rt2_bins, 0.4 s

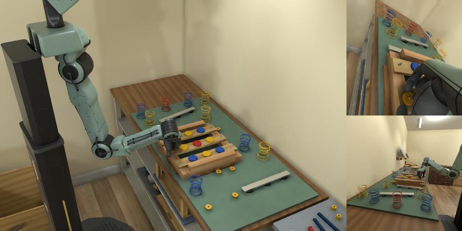R 431 -160 60, 0 0 -100, 69 73 0, 18, tips 22 31 129, 24 83 131, 8 52 89, -13 49 80. Camera -314 -1288 1112, 48 70 -52, 83 -56 -1

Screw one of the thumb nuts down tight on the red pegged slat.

0 130 137 128 128 128 128 218 128 128 128 128 128 128 128 128 128 128 128 128
